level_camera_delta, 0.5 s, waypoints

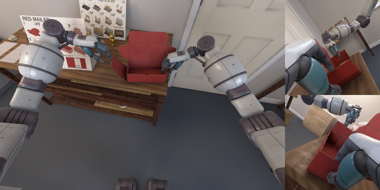R 146 522 516, -37 93 0, -93 -37 -1, 0, tips 22 47 152, 24 71 154, 9 57 78. L -215 428 528, 50 86 -1, -86 50 4, 23, tips 21 -28 154, 22 -88 155, 9 -54 93. Base. Camera 1344, 0 84 54, 100 0 0

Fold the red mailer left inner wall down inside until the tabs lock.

R498505501499500500500t503521491i504478491m500500501 L500500500500500500499t500500500i500500500m499500500 B500500500
